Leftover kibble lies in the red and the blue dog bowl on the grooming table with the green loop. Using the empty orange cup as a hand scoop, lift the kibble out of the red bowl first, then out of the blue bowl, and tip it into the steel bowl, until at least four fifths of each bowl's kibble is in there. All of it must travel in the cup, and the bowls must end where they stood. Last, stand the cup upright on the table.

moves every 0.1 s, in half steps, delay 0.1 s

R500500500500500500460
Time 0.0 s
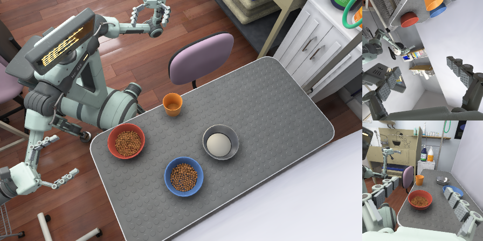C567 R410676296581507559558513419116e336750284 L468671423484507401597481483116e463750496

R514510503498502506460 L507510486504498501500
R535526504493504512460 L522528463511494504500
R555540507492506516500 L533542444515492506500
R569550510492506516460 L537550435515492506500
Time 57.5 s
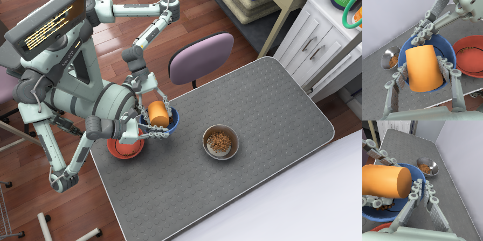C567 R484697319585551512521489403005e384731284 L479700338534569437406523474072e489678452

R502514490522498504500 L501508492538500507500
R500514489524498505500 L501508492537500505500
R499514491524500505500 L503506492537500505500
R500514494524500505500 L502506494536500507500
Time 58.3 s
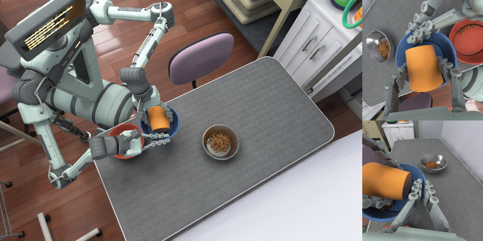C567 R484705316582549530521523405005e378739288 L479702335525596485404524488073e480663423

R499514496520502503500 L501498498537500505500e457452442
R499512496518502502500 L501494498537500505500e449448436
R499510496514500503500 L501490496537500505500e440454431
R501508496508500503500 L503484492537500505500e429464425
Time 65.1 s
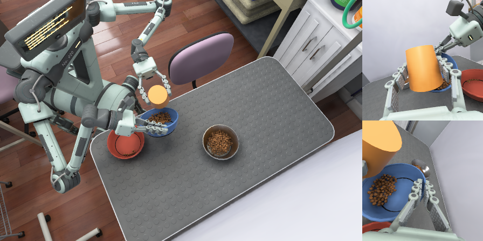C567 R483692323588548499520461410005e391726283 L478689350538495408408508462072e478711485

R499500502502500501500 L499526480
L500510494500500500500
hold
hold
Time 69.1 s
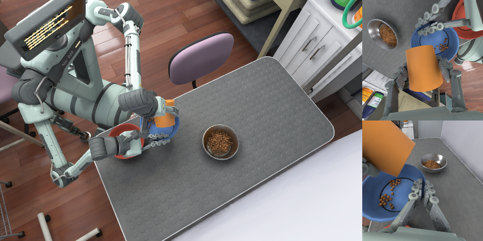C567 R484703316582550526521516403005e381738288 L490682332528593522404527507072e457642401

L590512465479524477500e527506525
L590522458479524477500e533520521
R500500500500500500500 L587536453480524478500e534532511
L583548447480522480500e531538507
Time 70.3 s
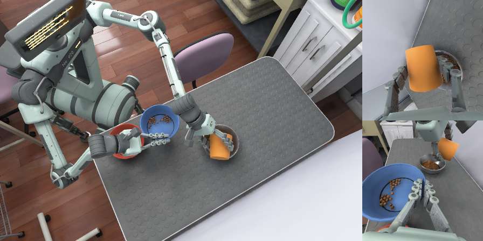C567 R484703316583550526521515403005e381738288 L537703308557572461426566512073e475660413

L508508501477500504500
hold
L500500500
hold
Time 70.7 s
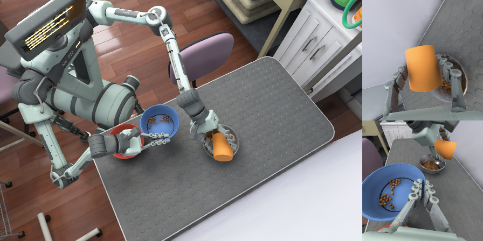C567 R484703316582550526521515403005e381738288 L540705308556565449424565500072e479663420

hold
hold
hold
hold
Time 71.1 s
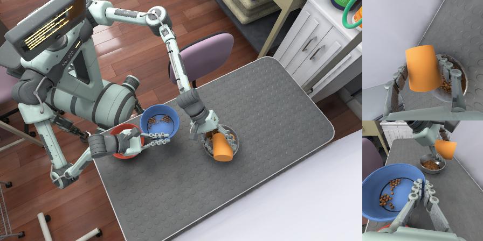C567 R484703316582550526521515403005e381738288 L540705308556566449424565500073e479663420

hold
hold
hold
hold
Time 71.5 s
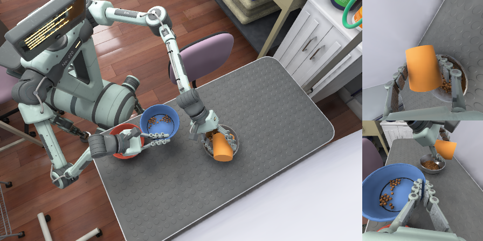C567 R484703316582550526521515403005e381738288 L540705308556566449424565500072e479663420

hold
hold
hold
hold
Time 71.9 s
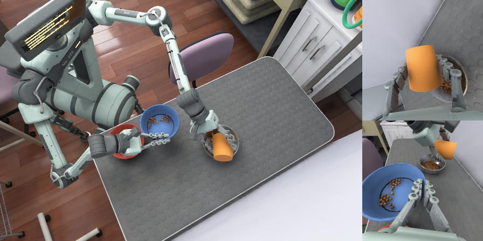C567 R484703316582550526521515403005e381738288 L540705308556566449424565500072e479663420

hold
hold
R507484492485498501500 L505502504485500501500
R514470484471494502500 L508506507469500504500
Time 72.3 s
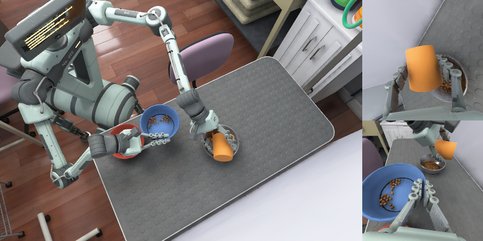C567 R485703316582551525521514403005e383736287 L540705308556565448424565499073e480664422

R518464485467494503500 L508506514462502505500
R518466485465494502500 L503500514462502505500e524522562
R517466487465492502500 L501498515462500505500
R517466489466492500500 L501502515462500505500
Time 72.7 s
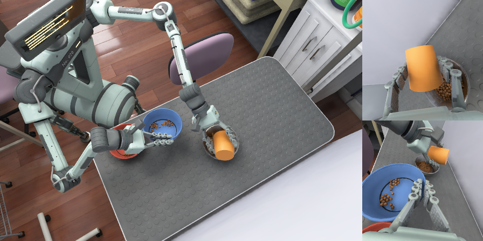C567 R489695313580558514526488404005e391724282 L541706311554549432422560481072e486670436

R516470491466492500500e532466495 L502506513463500503500
R516472491468490501500e529466496 L502504513466500505500
R517472495468490499500 L501500509478500503500
R517472495467490498500 L501498504
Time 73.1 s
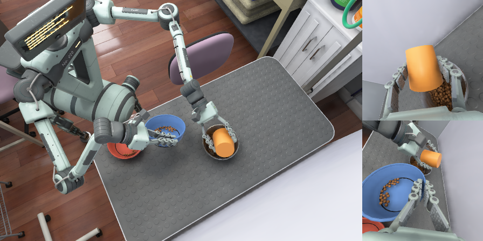C567 R493689311579561504533464413005e397715281 L541707314553532421420550467072e488683445

R516476497467490498500 L499496504497502501500
R516478497468488499500 L501496504497502501500
R515480499468488499500 L500494506497500501500
R513480500467488498500 L498492506495500502500
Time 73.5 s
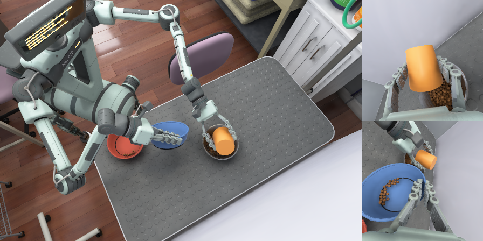C567 R496683310580560495539442428005e401709280 L541706315552529420420549466072e488684447

R508482501468488495500 L497490508495502502500
R504482499474488490500 L496488511495502502500
R491486495486492480500 L489480517493502502500
R479490492500496470500 L484474526492502504500
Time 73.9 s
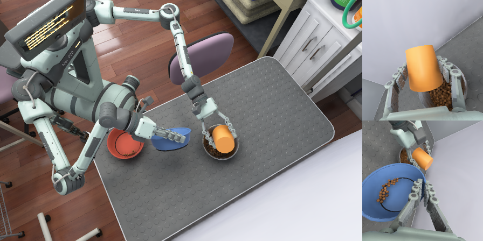C567 R498680310583555489541427445005e400706279 L541704317551528418418546465072e489684449

R474494490509500465500 L479468533492502504500
R474496490512500466500 L476466536492502504500
R473498492512500466500e425554500 L471468538490502505500
R471500492510500467500e425554507 L464470540490502505500
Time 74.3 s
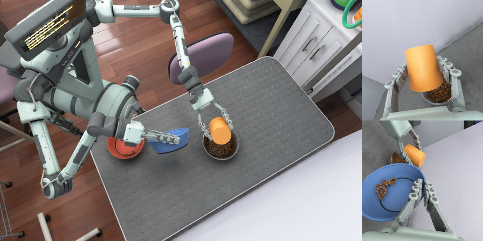C567 R492678308595530493520422441005e381719276 L535696325549523416417541463072e488685461

R471502492510500467500 L457470542490504505500
R473502492511502466500 L453470542490504505500
R474506495512502466500 L447470545487502506500
R475510497514500473500 L442472547487504506500e487512553
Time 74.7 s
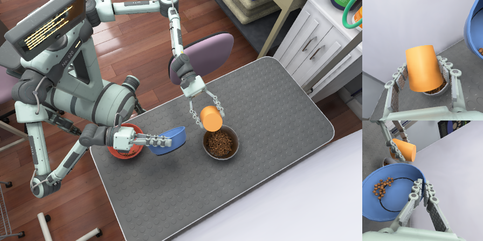C567 R486679306600505494500424435005e365732281 L525690334546518413414535461072e487688473

R485512512517500495500 L437474549487504506500e484512554
R499514527519500518500 L431474549486504508500e482522555
R504516536519500528500 L425478547485504507500e481524553
R505516534517498530500 L420482545485504507500e480528550
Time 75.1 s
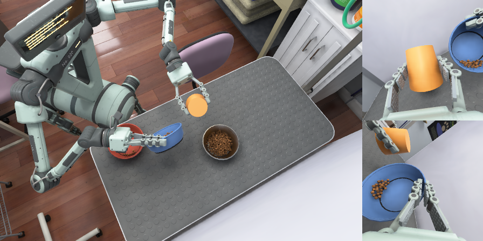C567 R484682310600507494500433426005e368734283 L511684345544511411412526460072e483692485

R504518531517500530500 L412486542485504507500e479534541
R502520530519502530500 L408490536485504507500e481538535
R501522532521502531500 L406502525485504507500e484548513
R500524530521504529500 L409516509485504507500e489562496
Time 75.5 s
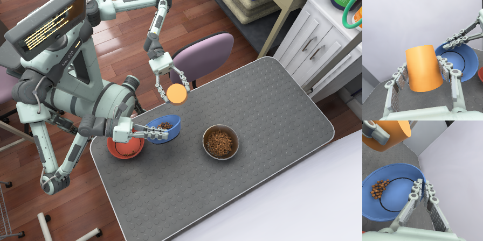C567 R484686317595530496514446417005e382728281 L491681354541503409410517460072e478700492

R498526529522506527500 L429532485483506506500e491578473
R497524526520506527500 L456546465483506506500e489588460
R498516516511504517500 L479552458
L493544466
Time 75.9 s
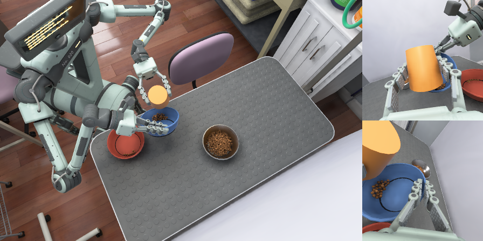C567 R484692323587549499520462409005e392725283 L478689350538494408408508462072e476717484

R499500502502500501500 L499526480
hold
R500498500
hold
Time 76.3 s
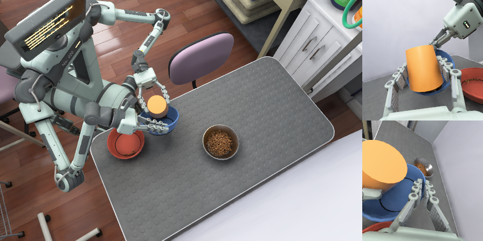C567 R484692323586550499520463409005e392725283 L478694346538494408408508462072e476720482

hold
L503516480499500504500
L507530464
R501502498 L505524476511500504500
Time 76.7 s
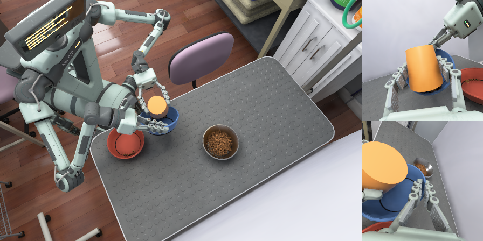C567 R483692323586550499520463409005e392725283 L478696343538494408408506462072e475724478

R501502498504500499500 L501510496526500505500
R499500497506500500500 L499506504534500506500
R499502496508500503500 L500506500537500505500e536406488
R499502496508500501500 L501506498537500505500
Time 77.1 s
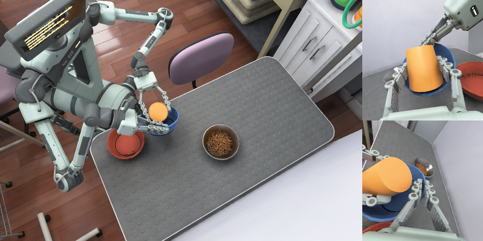C567 R484693322586550500520466408005e391726284 L478699342538513408407510463072e483707476

R499504496510500502500 L501504496537500505500
R500504494512500502500 L500504494536500507500
R501506492512500502500 L500504494536500507500
R501508492514500503500 L500506494537502505500
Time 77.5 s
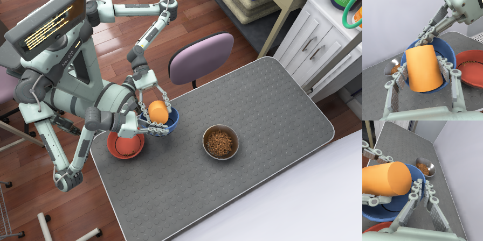C567 R484694322586551504520472406005e390728284 L479699341537537415407515466072e487694471

R500508489516500504500 L500506494537502505500
R502508490516500504500 L500506494538500507500e503436450
R502510490518502502500 L500508494538498507500
R500514487520502503500 L500508494537500505500
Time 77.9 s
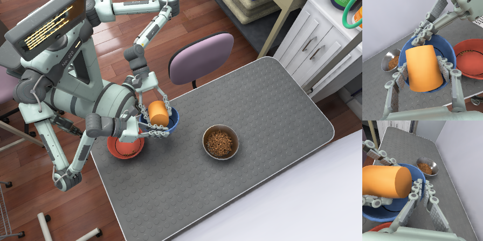C567 R484696320585552510521485403005e387731285 L479700339533564431406520473072e488676458

R500514487522500504500 L501506492537500505500
R502514488522500504500 L500506494536500507500
R502516490522500504500 L500508494536500507500
R500516489522502504500 L502508494537500505500
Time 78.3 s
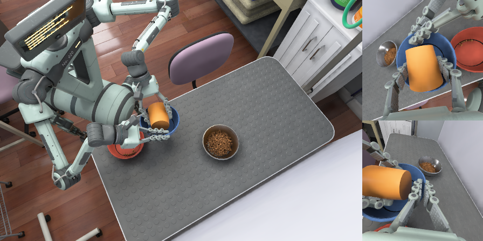C567 R484700318583552519521502402005e384735287 L479701337530582452405522480072e487667444

R500516489524502505500 L500506494537500505500
R501516492524500505500 L500506494537500505500
R501518492522500504500 L501506496537500505500
R500516494522500504500 L501504496536500507500
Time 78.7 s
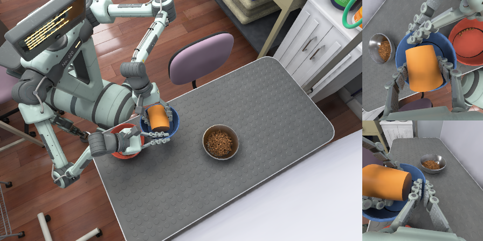C567 R484704317582551528520519404005e381739289 L479702335526594477404523487072e482661429

R500516494520502503500 L501502498536500507500
R502516494518502502500 L501498498537500505500e461470432
R502514494516502502500 L501496498537500505500e451458431
R500512494512502502500 L499490496538500506500e440456427
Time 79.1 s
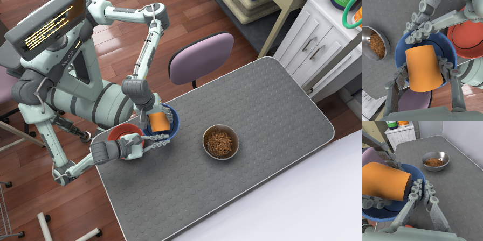C567 R484707317581548534520533408005e380742292 L480702335521598500403521493072e476657418

R500510494508502503500 L502484494537500503500e431464421
L504474489533500502500e426480417
R501500498496500501500 L503462486527500501500e427496420
R499488502485498499500 L500436500511500500500e455478466
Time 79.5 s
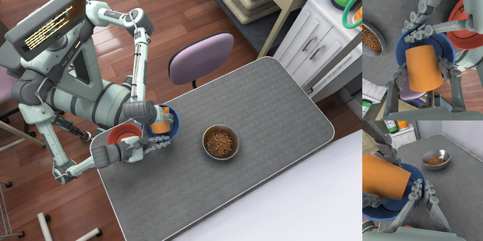C567 R485708316581546536518539410004e379744293 L480699333517594528402518498072e461650400

R499480504478498496500 L505416515496502494500e485452518
R500474506474500495500 L536432507485512488500e503456533
R499476504474500497500 L565464485483520483500e509476527
R500488500484500498500 L582490473482524480500e516492521
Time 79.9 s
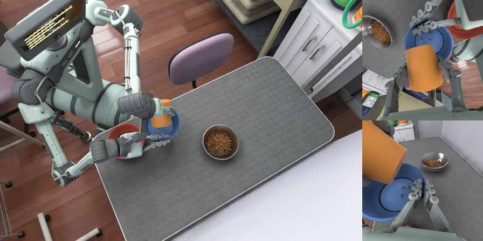C567 R484704317582549529520524405004e381740290 L483683334522594527403522502072e456643399

L588500468480524478500e519498524
L588512464479524477500
L590522458479524477500
L588538451480524480500
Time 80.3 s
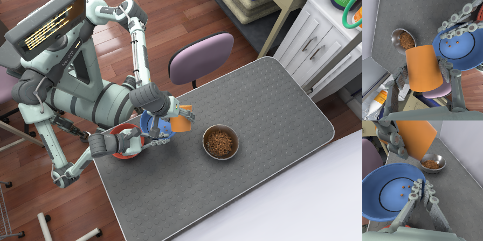C567 R484703317582551525520516403004e382738288 L502683327540591509409538515072e460642404

L583548447480522480500
L581554447480518480500
L579554448479518482500
L575552453473516486500
